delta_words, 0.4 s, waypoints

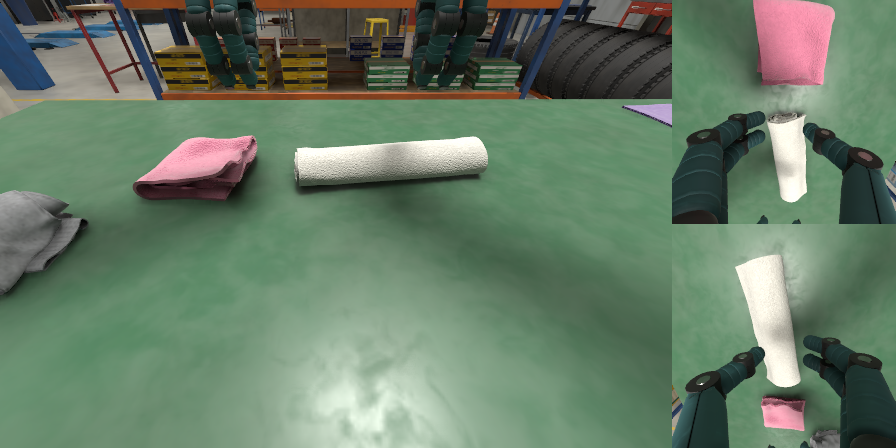R 103 65 332, -2 100 5, 2 5 -100, 42, tips 0 -30 146, 12 29 146, -12 29 146. L -101 65 330, 3 100 4, 1 -5 100, 41, tips 0 30 145, 12 -28 146, -12 -29 146. Base. Head 0 43. Camera 1038, 0 68 73, 100 0 0

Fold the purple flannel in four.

R right 0 open 1t500500500i500500500m500500500 L right 0 open 1t500500500i500500500m500500500 B498434500
